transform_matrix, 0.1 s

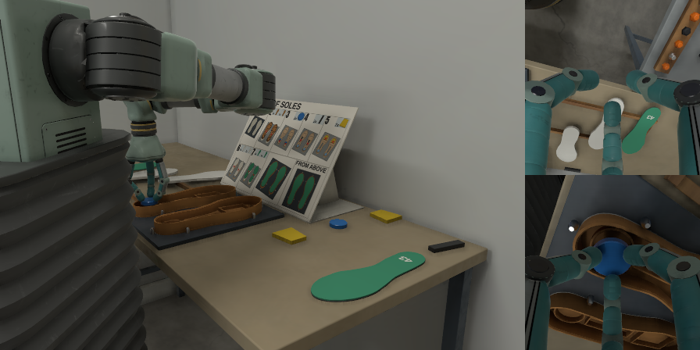R 423 -48 858, 0 -1 -100, 72 -69 0, 25, tips 0 -20 146, 19 10 147, -18 10 147. L 440 300 1046, 0 0 -100, -7 100 0, 29, tips 0 23 146, 20 -11 147, -19 -11 147. Base. Camera -524 -519 1176, 95 19 -26, 19 -98 -1
right matrix: 0.691 0.723 -0.004 0.423 0.723 -0.691 -0.011 -0.048 -0.011 0.005 -1.000 0.858; gripper: 0.025; thumb: 0.000 -0.020 0.146; index: 0.019 0.010 0.147; middle: -0.018 0.010 0.147
left matrix: -0.998 -0.067 0.005 0.440 -0.067 0.998 -0.003 0.300 -0.004 -0.003 -1.000 1.046; gripper: 0.029; thumb: 0.000 0.023 0.146; index: 0.020 -0.011 0.147; middle: -0.019 -0.011 0.147
base: 0.000 0.000 0.000

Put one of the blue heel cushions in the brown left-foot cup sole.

right matrix: 0.691 0.723 0.008 0.423 0.723 -0.691 -0.003 -0.048 0.003 0.008 -1.000 0.845; gripper: 0.010; thumb: 0.000 -0.015 0.145; index: 0.011 0.006 0.144; middle: -0.009 0.006 0.143
left matrix: -0.998 -0.067 0.005 0.440 -0.067 0.998 -0.002 0.300 -0.005 -0.002 -1.000 1.046; gripper: 0.030; thumb: 0.000 0.023 0.147; middle: -0.020 -0.012 0.147
